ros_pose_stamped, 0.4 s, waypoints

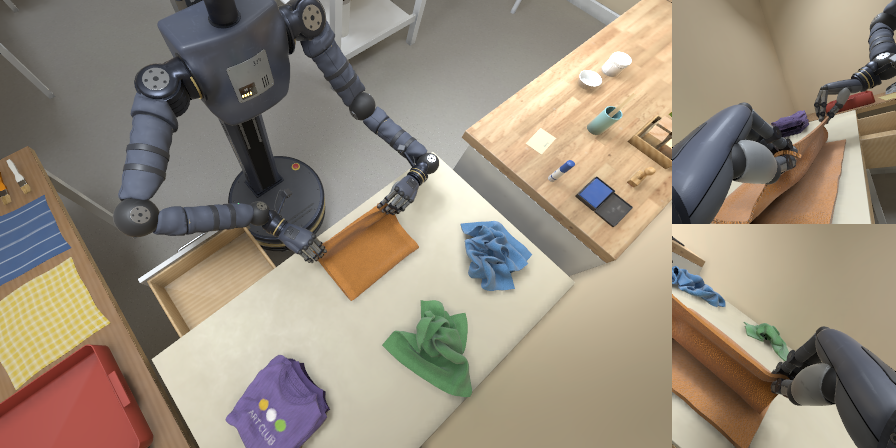R 573 -118 880, 58 25 -77, 74 23 63, 0, tips 15 40 126, 22 54 127, 3 49 125, -13 47 122, -28 49 109. L 580 139 880, -4 -81 -58, -34 56 -76, 0, tips 15 -42 124, 23 -52 126, 1 -50 126, -13 -47 121, -27 -49 109. Base. Camera 831 -289 1839, -29 26 -92, 63 77 2
right_pose: {position: {x: 0.5734, y: -0.1185, z: 0.8803}, orientation: {x: 0.551, y: 0.763, z: 0.290, w: 0.173}}
right_gripper: {position: 0.0000}
right_thumb: {thumb_x: 0.0154, thumb_y: 0.0404, thumb_z: 0.1255}
right_index: {index_x: 0.0222, index_y: 0.0539, index_z: 0.1267}
right_middle: {middle_x: 0.0033, middle_y: 0.0495, middle_z: 0.1252}
right_ring: {ring_x: -0.0127, ring_y: 0.0473, ring_z: 0.1217}
right_little: {little_x: -0.0276, little_y: 0.0489, little_z: 0.1094}
left_pose: {position: {x: 0.5797, y: 0.1390, z: 0.8795}, orientation: {x: 0.145, y: -0.877, z: 0.447, w: 0.098}}
left_gripper: {position: 0.0000}
left_thumb: {thumb_x: 0.0153, thumb_y: -0.0420, thumb_z: 0.1244}
left_index: {index_x: 0.0226, index_y: -0.0521, index_z: 0.1263}
left_middle: {middle_x: 0.0014, middle_y: -0.0501, middle_z: 0.1262}
left_ring: {ring_x: -0.0129, ring_y: -0.0471, ring_z: 0.1212}
left_little: {little_x: -0.0271, little_y: -0.0491, little_z: 0.1091}
base: {forward: 0.0000, left: 0.0000, turn_left: 0.000}

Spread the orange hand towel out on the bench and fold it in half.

right_pose: {position: {x: 0.5796, y: -0.1203, z: 0.9158}, orientation: {x: 0.538, y: 0.784, z: 0.280, w: 0.131}}
right_thumb: {thumb_x: 0.0200, thumb_y: 0.0807, thumb_z: 0.1039}
right_index: {index_x: 0.0184, index_y: 0.0282, index_z: 0.1146}
right_middle: {middle_x: 0.0048, middle_y: 0.0398, middle_z: 0.1200}
right_little: {little_x: -0.0276, little_y: 0.0484, little_z: 0.1094}
left_pose: {position: {x: 0.5838, y: 0.1386, z: 0.9145}, orientation: {x: 0.253, y: -0.834, z: 0.465, w: 0.156}}
left_thumb: {thumb_x: 0.0198, thumb_y: -0.0776, thumb_z: 0.1049}
left_index: {index_x: 0.0182, index_y: -0.0282, index_z: 0.1149}
left_middle: {middle_x: 0.0046, middle_y: -0.0389, middle_z: 0.1198}
left_ring: {ring_x: -0.0128, ring_y: -0.0469, ring_z: 0.1211}
left_little: {little_x: -0.0270, little_y: -0.0490, little_z: 0.1091}
base: {forward: 0.0002, left: 0.0000, turn_left: 0.001}
